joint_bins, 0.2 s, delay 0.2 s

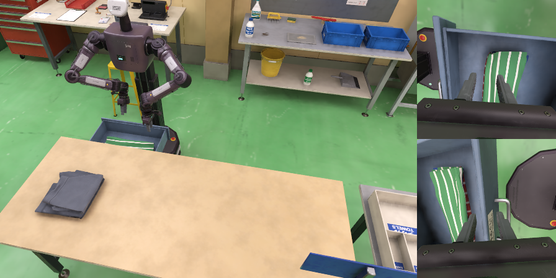R joints 50 29 -122 120 -47 -77 74, 198 -86 775, 37 0 -93, -93 -2 -37, 37. L joints 69 48 -113 112 -56 -30 59, 335 183 791, 6 0 -100, 100 2 6, 37. Torso joints 795. Base. Camera 1700 905 2217, -68 -14 -72, -22 98 1

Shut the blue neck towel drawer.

117 104 120 105 138 117 131 88 128 128 128 128 128 128 128 86 128 128 128 128
